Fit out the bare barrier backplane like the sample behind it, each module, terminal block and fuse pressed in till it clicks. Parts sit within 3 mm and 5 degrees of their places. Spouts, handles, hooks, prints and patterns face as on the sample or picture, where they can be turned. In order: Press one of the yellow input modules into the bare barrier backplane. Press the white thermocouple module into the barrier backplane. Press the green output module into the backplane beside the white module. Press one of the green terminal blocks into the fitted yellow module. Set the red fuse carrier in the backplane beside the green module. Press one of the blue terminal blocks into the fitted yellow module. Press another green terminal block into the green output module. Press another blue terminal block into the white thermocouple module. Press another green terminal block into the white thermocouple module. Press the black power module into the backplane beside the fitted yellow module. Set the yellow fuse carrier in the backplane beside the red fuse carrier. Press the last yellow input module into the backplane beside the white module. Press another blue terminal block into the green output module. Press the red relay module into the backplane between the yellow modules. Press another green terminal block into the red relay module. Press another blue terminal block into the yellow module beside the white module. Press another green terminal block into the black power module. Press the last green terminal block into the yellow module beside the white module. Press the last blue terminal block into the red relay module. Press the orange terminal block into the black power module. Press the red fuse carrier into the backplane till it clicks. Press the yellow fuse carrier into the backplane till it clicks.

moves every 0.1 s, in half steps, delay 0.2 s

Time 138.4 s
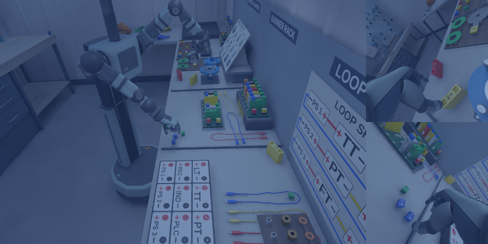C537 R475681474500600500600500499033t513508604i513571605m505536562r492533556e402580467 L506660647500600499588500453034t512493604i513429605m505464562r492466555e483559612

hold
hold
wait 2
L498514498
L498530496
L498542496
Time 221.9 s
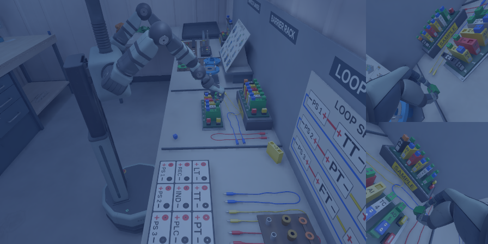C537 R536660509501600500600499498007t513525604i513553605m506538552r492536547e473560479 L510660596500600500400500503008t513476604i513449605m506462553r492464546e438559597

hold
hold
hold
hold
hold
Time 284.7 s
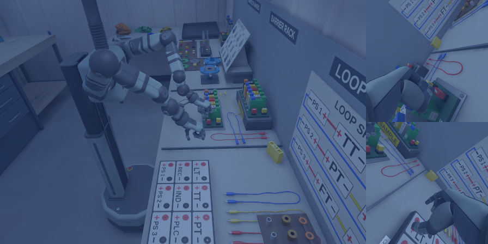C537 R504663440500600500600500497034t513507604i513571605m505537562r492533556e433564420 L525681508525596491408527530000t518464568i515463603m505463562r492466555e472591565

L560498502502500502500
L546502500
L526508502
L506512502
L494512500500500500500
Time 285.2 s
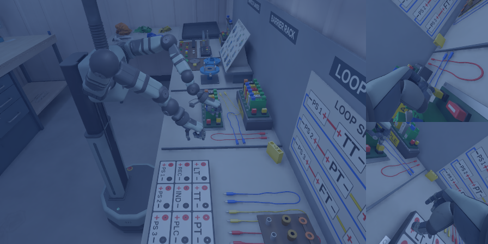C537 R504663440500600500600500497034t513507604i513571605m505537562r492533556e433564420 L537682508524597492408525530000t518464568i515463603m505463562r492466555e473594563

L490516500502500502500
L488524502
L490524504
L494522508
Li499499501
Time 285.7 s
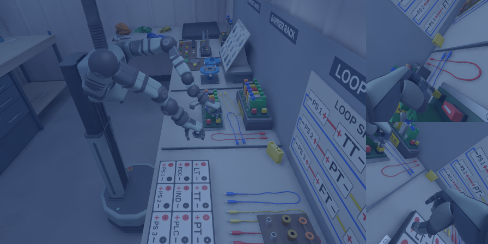C537 R503663440500600500600500497034t513507604i513571605m505537562r492533556e433564420 L536684507524597492408525530000t518464568i515463604m505463562r491466555e473597561

Li499498501
Li499496501
L496522510i499494502
L496526514502500504500
L496530516
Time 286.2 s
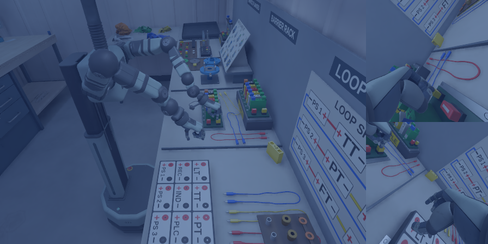C537 R504663440500600500600500498034t513507604i513571605m505537562r492533556e434565420 L537685507524597492408525530000t518463568i515462604m505463562r491466555e473597561

Li499495501
hold
hold
Li499494502
L496528512i499494502
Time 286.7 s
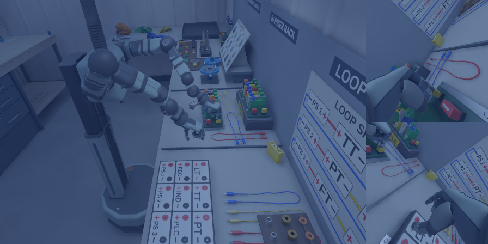C537 R503663440500600500600500497034t513507604i513571605m505537562r492533556e434565420 L537685507524597491408525530000t518463568i515461604m505463562r491466555e473598562

L496520508504500502500
L496512506502500502500i498494501
L498504502500500500500
L498494502
L498482502
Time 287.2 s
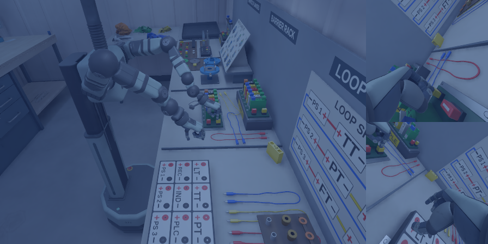C537 R504663440500600500600500498034t513507604i513571605m505537562r492533556e434565420 L536685507524597491408525530000t518463568i515461604m505463562r492466555e473597562

L496478500
L494484500500500498500i500499500
Li500501500
hold
hold
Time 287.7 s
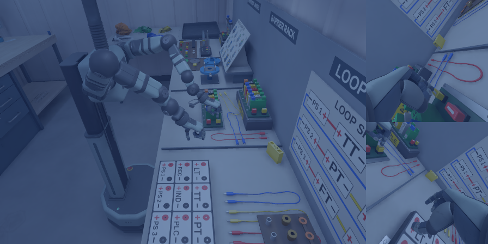C537 R504663440500600500600500497034t513507604i513571605m505537562r492533556e433564420 L536681507524597491408526530000t518463568i514460605m505463562r492466555e473594562

hold
hold
L496500502
hold
hold
hold
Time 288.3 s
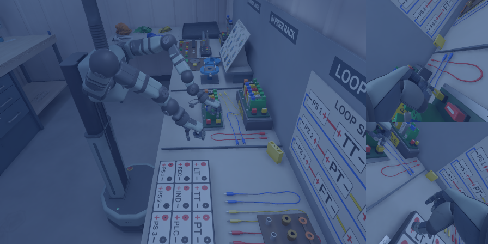C537 R504663440500600500600500497034t513507604i513571605m505537562r492533556e433564420 L536682507524597491408526530000t518463568i514460605m505463562r491466555e473594562

L498480502
L496460504
L492440508500500502500
L486428514502500506500
L476420526504500510500e484440532
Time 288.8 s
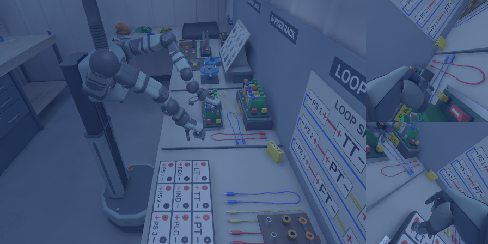C537 R504663440500600500600500497034t513507604i513571605m505537562r492533556e433564420 L536675508524597491408525530000t518463568i514460605m505463562r491466555e472589564

L466424534506500514500e480438538
L458434542506500518500e478442538
L452444546508500522500e476446538
L456456542508500520500
L462464536506500516500
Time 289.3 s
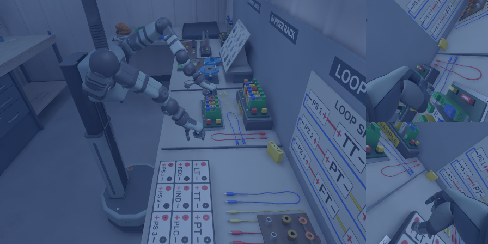C537 R504663440500600500600500498034t513507604i513571605m505537562r492533556e433564420 L526656517510599496406511531000t518463568i514460605m505463562r491466555e466572574

L470474526504500512500
L480480520504500508500
L490490512502500506500
hold
L498500502500500500500
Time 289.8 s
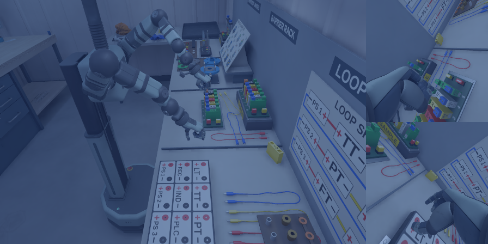C537 R504663440500600500600500497034t513507604i513571605m505537562r492533556e433564420 L519650523500600500405500531000t518463568i514460605m505463562r491466555e462565579

hold
hold
Lt499500507i499493502
Lt498507524i498477503
Lt496527535i498462501
Lt496543528i499460497
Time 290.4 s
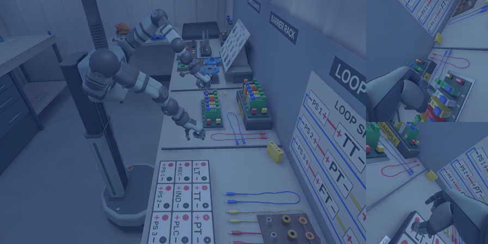C537 R504663440500600500600500497034t513507604i513571605m505537562r492533556e433564420 L519650523500600500405500531000t517463576i513452607m505463562r491466555e462566579

Lt497540513i500470496
Lt499525501
Lt499511498
Lt500504499
hold
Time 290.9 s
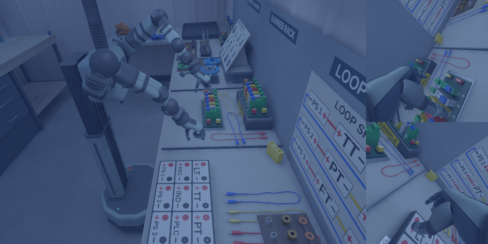C537 R504663440500600500600500497034t513507604i513571605m505537562r492533556e433564420 L519650523500600500405500531059t513509604i513413604m505463562r491466555e462566579

hold
hold
hold
hold
hold
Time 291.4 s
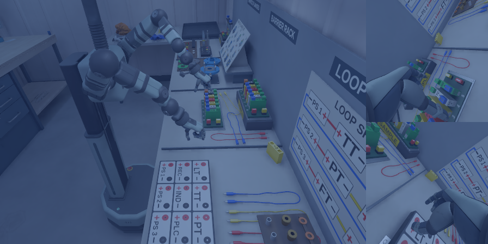C537 R504663440500600500600500497034t513507604i513571605m505537562r492533556e433564420 L519650523500600500405500531060t513510603i513412604m505463562r491466555e462566579

hold
hold
hold
hold
hold
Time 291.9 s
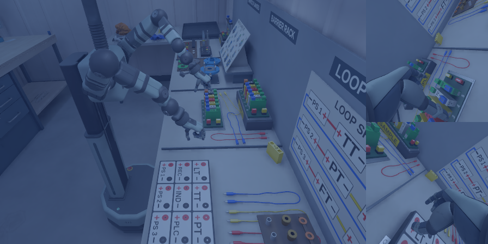C537 R504663440500600500600500497034t513507604i513571605m505537562r492533556e433564420 L519650523500600500405500531060t513510603i513412604m505463562r492466555e462566579

done
